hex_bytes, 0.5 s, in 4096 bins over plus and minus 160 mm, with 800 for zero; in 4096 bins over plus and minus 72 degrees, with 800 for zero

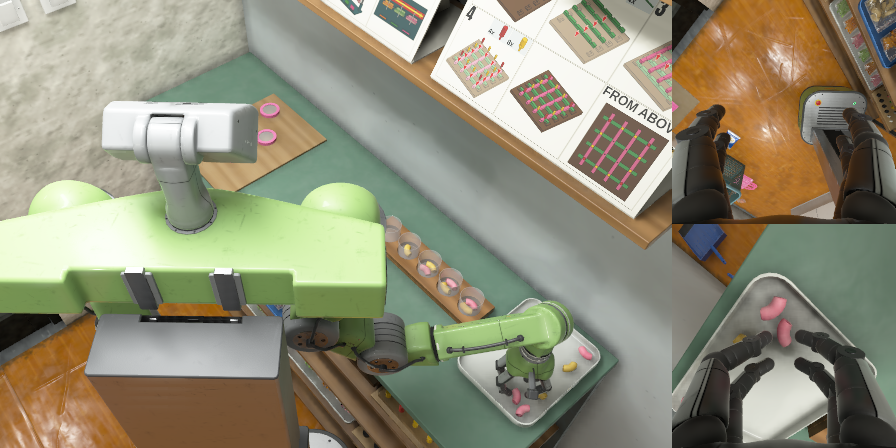R 372 1299 605, 0 100 0, -99 0 13, 24, tips 18 -20 147, 18 20 147, -18 20 146, -18 -20 147. L -564 1266 848, 0 100 0, 100 0 -2, 126, tips 18 74 147, 18 -74 147, -18 -74 147, -18 74 147. Base. Camera 1333, -1 78 63, 100 1 0

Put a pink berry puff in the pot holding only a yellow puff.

7FF7F38807FD804823EFB8008758008007887FF80079780080088C8007FF800800800800800000800800800800800800800800800800800800800800800
